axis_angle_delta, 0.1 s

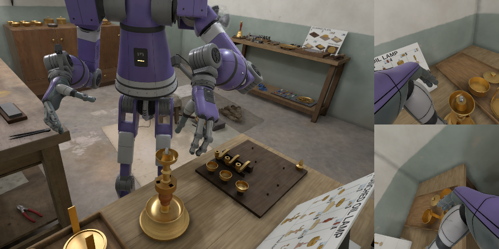R 396 -120 1044, 44 85 -29, 77 -52 -36, 96, tips 15 -12 123, 21 106 124, 4 106 125, -13 107 122. L 474 195 1030, 17 -36 -92, -89 -46 1, 88, tips 15 4 125, 23 -97 126, 7 -101 125, -10 -40 66. Base. Camera 1003 184 1365, -87 1 -49, -2 100 7

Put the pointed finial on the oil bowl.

right position: 0.0 0.0 0.0; thumb: 0.0 0.0 0.0
left position: -1.9 3.0 -1.1; rotation: 0.08 0.32 0.94 4.8; gripper: 6.8; thumb: 0.0 -1.1 0.0; index: 0.0 1.0 0.0; middle: 0.0 1.2 0.0; ring: 0.0 0.0 0.0
base: 0.0 0.0 0.0
